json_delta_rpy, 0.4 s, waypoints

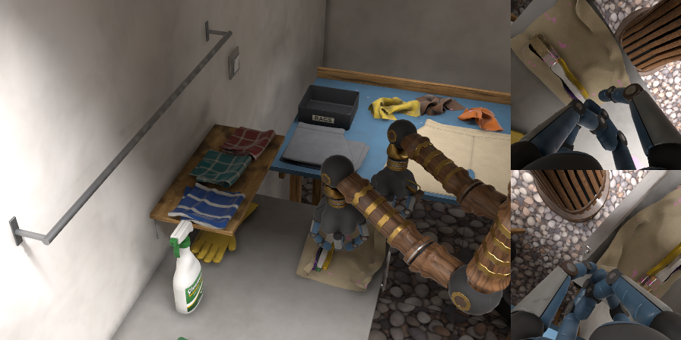R 378 -279 960, 0 20 -98, 100 -1 0, 0, tips 0 -10 178, -25 0 113, 0 9 177, 14 0 153. L 480 -74 1013, -6 -15 -99, -99 -13 8, 35, tips 0 20 175, -25 0 113, 0 -34 178, 16 0 150. Base. Camera 279 1205 2206, 27 -76 -59, -95 -32 -1

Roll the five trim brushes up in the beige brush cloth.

{"right": {"position": {"x": 0.0, "y": -0.1, "z": 0.0}, "thumb": {"thumb_x": 0.0, "thumb_y": 8.9, "thumb_z": -5.8}, "index": {"index_x": -0.6, "index_y": 0.0, "index_z": 0.3}, "middle": {"middle_x": 0.2, "middle_y": -3.1, "middle_z": -1.4}, "ring": {"ring_x": 2.1, "ring_y": 0.0, "ring_z": -1.8}}, "left": {"position": {"x": 28.8, "y": -20.6, "z": -6.2}, "rotation": {"roll": 2.0, "pitch": 1.1, "yaw": -4.2}, "thumb": {"thumb_x": 0.0, "thumb_y": 0.7, "thumb_z": 0.5}, "index": {"index_x": -0.7, "index_y": 0.0, "index_z": 0.6}, "middle": {"middle_x": 0.0, "middle_y": 0.7, "middle_z": 0.0}, "ring": {"ring_x": 2.6, "ring_y": 0.0, "ring_z": -2.7}}}
